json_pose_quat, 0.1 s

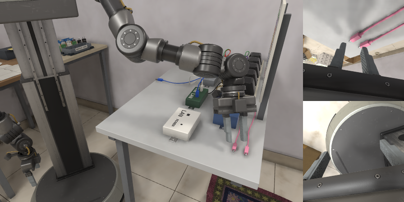R 55 -171 453, 0 0 -100, -99 11 -1, 110. L 639 485 843, 45 -19 -87, 39 92 0, 33. Base. Camera 958 64 1239, -79 37 -48, 44 90 -4
{"right": {"position": [0.055, -0.171, 0.453], "rotation": [0.000, -0.667, 0.745, -0.003], "gripper": 0.110}, "left": {"position": [0.639, 0.485, 0.843], "rotation": [0.248, 0.191, 0.949, -0.048], "gripper": 0.033}, "base": [0.000, 0.000, 0.000]}

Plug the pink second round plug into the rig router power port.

{"left": {"position": [0.638, 0.485, 0.839], "rotation": [0.247, 0.191, 0.949, -0.048]}}
